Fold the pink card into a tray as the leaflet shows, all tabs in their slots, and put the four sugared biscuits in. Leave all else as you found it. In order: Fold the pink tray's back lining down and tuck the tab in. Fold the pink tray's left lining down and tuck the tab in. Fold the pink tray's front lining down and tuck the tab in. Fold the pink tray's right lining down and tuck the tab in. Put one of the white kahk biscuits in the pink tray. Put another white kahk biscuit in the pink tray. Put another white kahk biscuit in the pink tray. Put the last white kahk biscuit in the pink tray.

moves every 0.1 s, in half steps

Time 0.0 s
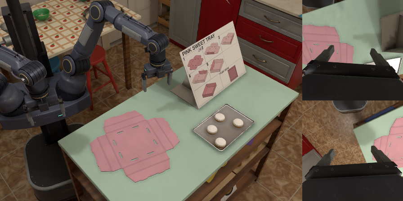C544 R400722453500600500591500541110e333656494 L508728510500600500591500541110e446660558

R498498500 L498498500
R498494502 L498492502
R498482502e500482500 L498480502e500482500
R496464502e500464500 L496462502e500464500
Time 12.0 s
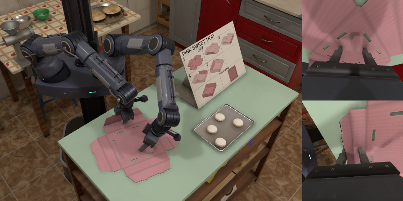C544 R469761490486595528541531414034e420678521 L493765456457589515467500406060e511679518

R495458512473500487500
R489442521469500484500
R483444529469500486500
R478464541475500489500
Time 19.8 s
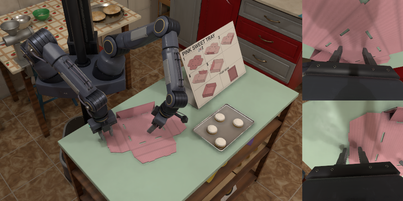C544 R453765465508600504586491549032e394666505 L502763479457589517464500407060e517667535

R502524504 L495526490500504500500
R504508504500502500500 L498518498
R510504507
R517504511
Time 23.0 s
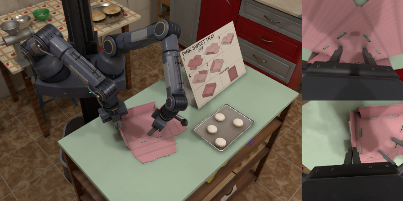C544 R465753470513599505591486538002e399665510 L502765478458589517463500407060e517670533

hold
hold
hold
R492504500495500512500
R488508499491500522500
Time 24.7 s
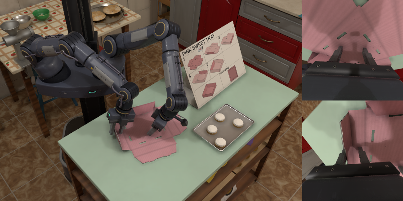C544 R462761469472595488588531537034e418678518 L502765478458589517463500407060e517670533

R494480498507500486500
R488458497513500473500
R478442491512500467500
R471444489512500469500
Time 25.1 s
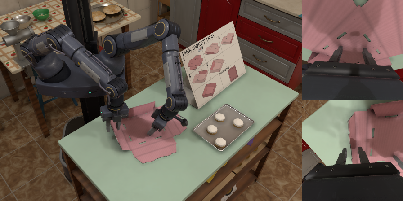C544 R459753468489599495592512538033e409668516 L502765478458589517463500407060e517670533

R457464484511500475500
R449490479507500484500
R459516484504500492500
R476530491
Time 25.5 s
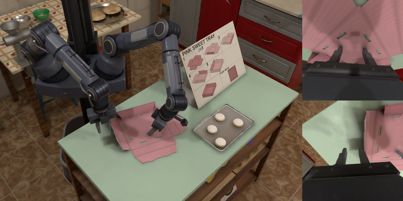C544 R451751464500600499592500539033e396661511 L502765478458589517463500407060e517670533

R500524502
R518508509
R535494518
R541486522
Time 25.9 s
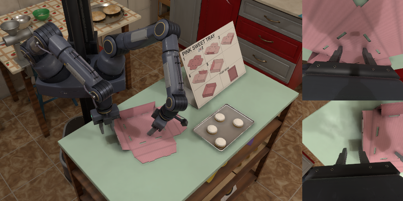C544 R455753466500600499592500539033e399663511 L502765478458589517463500407060e517670533

R549490524
R553498525
R553510525
R549520524
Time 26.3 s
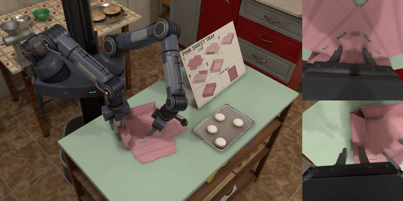C544 R466754471499600499592501539033e405667514 L502765478458589517463500407060e517670533

R537532518
R525536513
R510534505
R498528502
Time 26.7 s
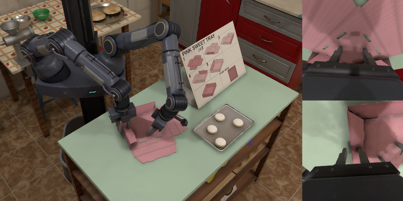C544 R471759473500600499592500539034e410672514 L502765478458589517463500407060e517670533

R494520500
hold
hold
R494504498500500502480
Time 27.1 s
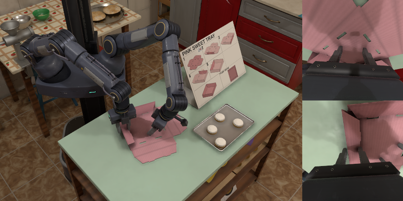C544 R471761473500600499592500539034e410673514 L502765478458589517463500407060e517670533

hold
R496502500500500500500
hold
R496502500
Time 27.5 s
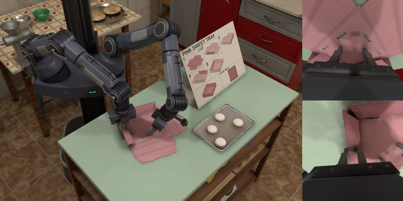C544 R471761473500600500592500539024e410673514 L502765478458589517463500407060e517670533

hold
hold
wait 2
R496508500
R498512500
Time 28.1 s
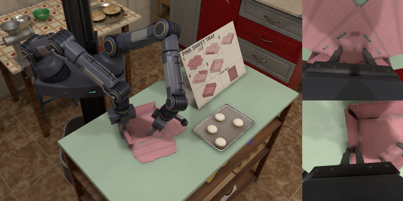C544 R470761473500600500592500539015e410673513 L502765478458589517463500407060e517670533

R498514502
R502510502
R504508504
R508508506
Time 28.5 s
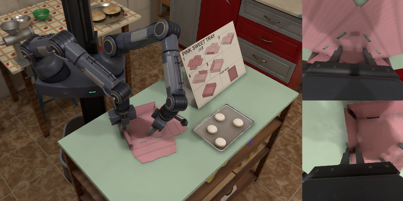C544 R471762473500600500592500539015e411674513 L502765478458589517463500407060e517670533

R508504506
R506500506500500500516
hold
hold
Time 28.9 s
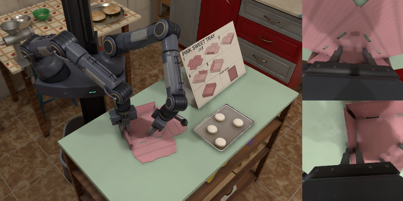C544 R471763473499600499592501538015e412674514 L502765478458589517463500407060e517670533

hold
R500498502
hold
hold
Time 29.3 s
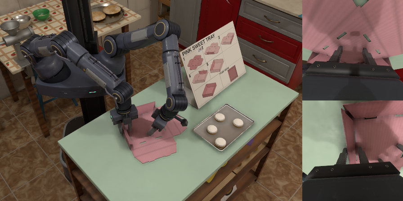C544 R472762473499600500592501539031e412674514 L502765478457589517463500407060e517670533

hold
hold
hold
R498474500 L496490502500500498500
R498448502500498498528 L496468498502498496472
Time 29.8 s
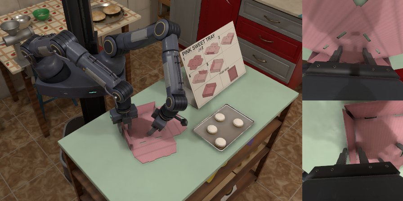C544 R472759473500600500592501539031e411674514 L502764478458589518463501407060e517669533

R500422506498494496500 L499442488503488490500
R503414510496486492500 L505430474505478482500
R511430513491468484500 L512444451507472476500
R519452519487452477500 L517466433509466472500
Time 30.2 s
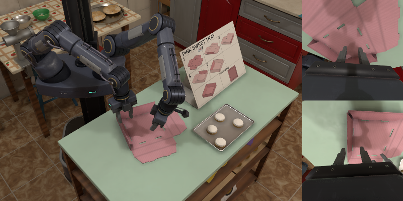C544 R474744475508600496584495553050e406664517 L504752470468594515479509403032e511663533

R525474525481444473500 L518486423506462470500
R530488533475442471500 L520496419504460468500
R530502535473444473500 L520502417502460468500
R530512535473448475500 L520506419500462470500
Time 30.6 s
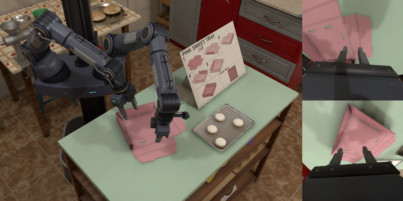C544 R480742480529595487558494581059e398655519 L508751455484598512507513401032e504667521

R526530531477460481500 L516518427499468474500
R519544529481472487500 L515530441499474480500
R511550519490484493500 L508538464499484488500
R502544508 L503538486498492494500
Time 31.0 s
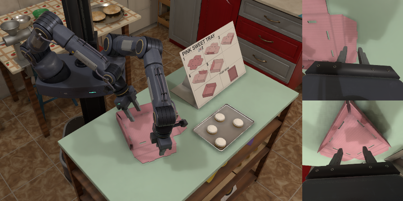C544 R485752486542589483537501593059e398656519 L511758442496599510528511405032e498676510

R498528504 L500524496
hold
L498498502500500498500
hold
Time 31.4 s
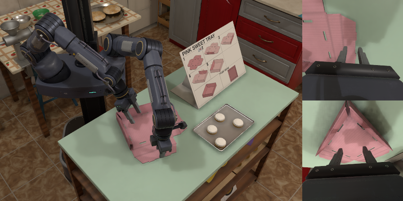C544 R485754486542589483537500593059e399657519 L511760442497599510529510405032e498677509

hold
R498528500500502498500 L496510502
R496556500 L494522500498502500500
R496556500 L494532504
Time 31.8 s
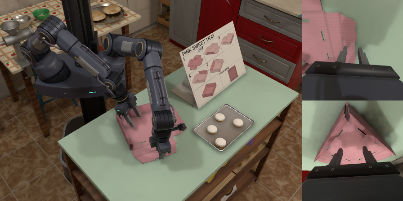C544 R484762486542589483538500592059e402659518 L511763441497600509528509405032e498678509

R498536500 L494530508
R498522502 L495518510500500500500
R498518502 L495508510
R498514502 L493506516
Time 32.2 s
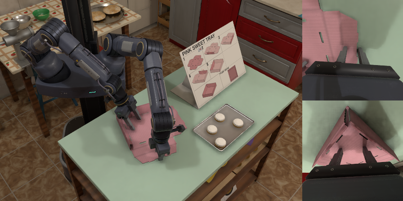C544 R485765485543589482538500592059e404662517 L510766443498600508528509405033e499678509

L491504520
L491500518
L493494514504500504500
L493490512507502518500
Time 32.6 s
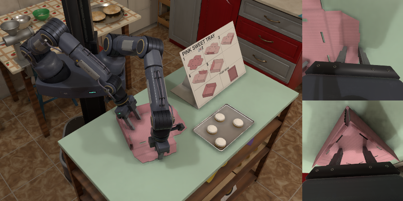C544 R484765486543589482538500593059e404662517 L510765444496600507529508405034e499676511

L495490512508502530500
L495494510506504538500
L495496510506502536500
L491496510505492524500
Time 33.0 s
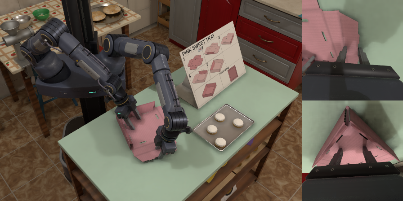C544 R484765486543589483538500593059e403662517 L510764444474596509526517405034e505683511

L489496513505480510500
L489494511504474502500
L491492510506474496500
L491488510509486486500
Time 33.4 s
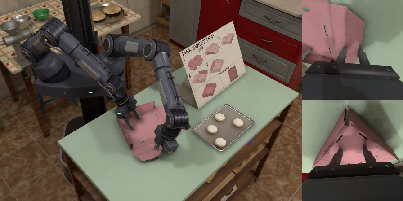C544 R484765486543589483538500593059e403662517 L509763444472596505541517410034e506681513

L491482512513498477500
L487474517513506473500
L487464523513512475500
L484460531509512486500
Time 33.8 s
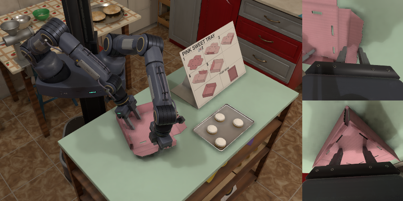C544 R485765486542589482538500593059e404662517 L508757447493599512541514410034e499674512

L482462535506510496500
L482472535502506500500
L482486533500504500500
L485498529
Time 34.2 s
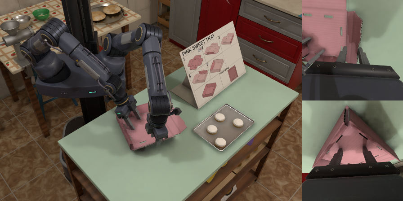C544 R485765486543589482538500593059e404662517 L506752452495599511538512408033e498666517

L489506523
L493508514
hold
hold
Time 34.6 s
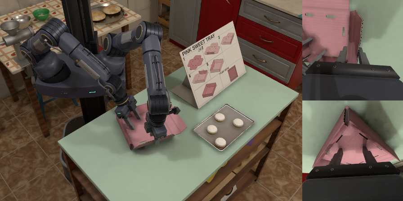C544 R485765486543589482538500593059e404662517 L505753454495599512538513408033e498664519

L498500504502500502467
hold
hold
hold
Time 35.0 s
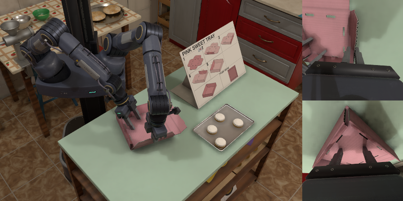C544 R485765486543589482538500593059e404662517 L505753454494599512538514408007e498665518

hold
L498500502
hold
hold
L502504496488500495500
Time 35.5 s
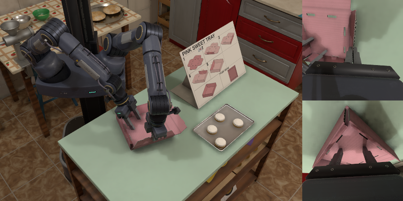C544 R485765486543589482538500592059e404662517 L505753454494599513538514409002e498665518

L503510490477500489500
L505516488471502487500
L505520486467502486500
L505524490467500486500
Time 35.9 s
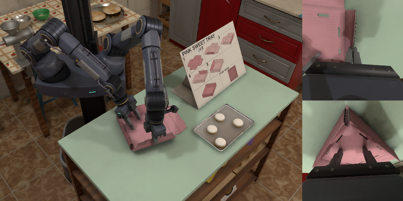C544 R485765486543589482538500592059e404662517 L506755452502600495539495408002e498659523

L504526492467500486500
L502528496469502486500
L500526498473502487532
L500518500484500493500
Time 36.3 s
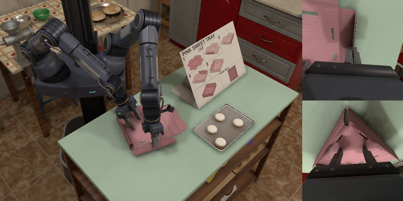C544 R485765486543589482538500592059e404662517 L506760451511596474537472412002e496655527

hold
hold
hold
hold
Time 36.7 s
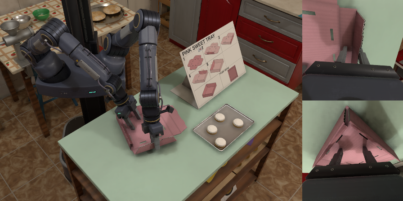C544 R485765486543589482538500592059e404662517 L506762451512595471537469412033e496655527

L498494500502502500500
L500478496514500505500
L503458490527500511500
L507444482533500514500
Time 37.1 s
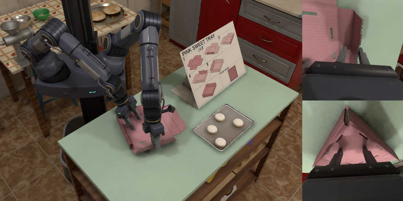C544 R485765486543589482538500592059e404662517 L507757449508598481538479410034e497657526

L509444474531500514500
L516464459525500511500
L520490451516500507500
L516518461
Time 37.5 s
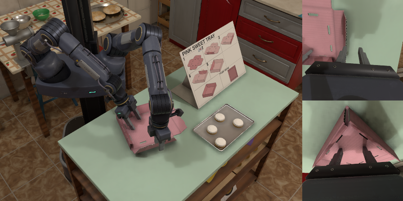C544 R485765486543589482538500592059e404662517 L510750443500600498538498408034e498667516

L507530480502500500500
L498524504
L491508522
L486492537
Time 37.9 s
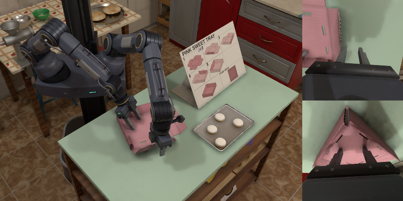C544 R485765486543589482538500592059e404662517 L510755441500600500538500408034e498670514

L480484545
L477488553
L475498557
L475510557
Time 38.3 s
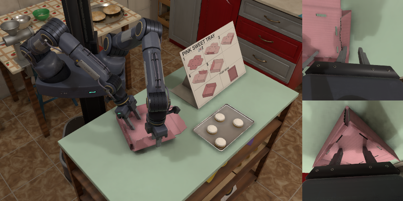C544 R485765486543589482538500592059e404662517 L507752449500600499539500408034e498661522

L477520551
L482530539
L487536527
L495534514
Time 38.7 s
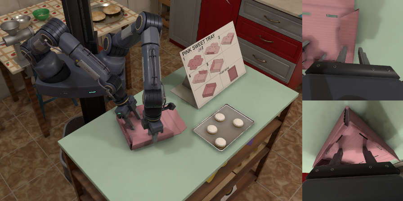C544 R485765486543589482538500592059e404662517 L503757459500600500539500408034e498657526

L498530504500500500480
L500520500
hold
hold
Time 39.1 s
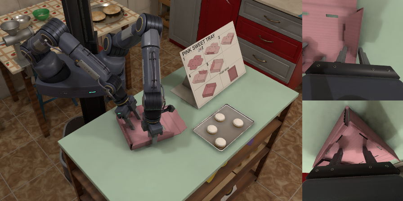C544 R485765486543589482538500592059e404662517 L503761460500600500539500408032e499659524

hold
hold
L498506500
L498510500
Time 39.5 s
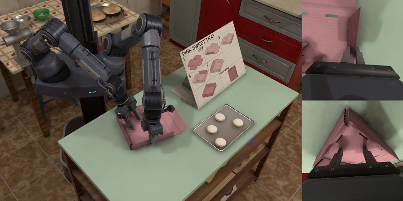C544 R485765486543589482538500592059e404662517 L503761459500600500539500408016e499659524

L498514500
L498514504
L496512506
L495510510
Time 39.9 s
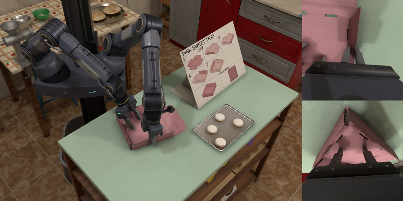C544 R485765486543589482538500592059e404662517 L503762460500600499539500408016e499659524

L495508512
L493504512
L495500510502502500517
hold
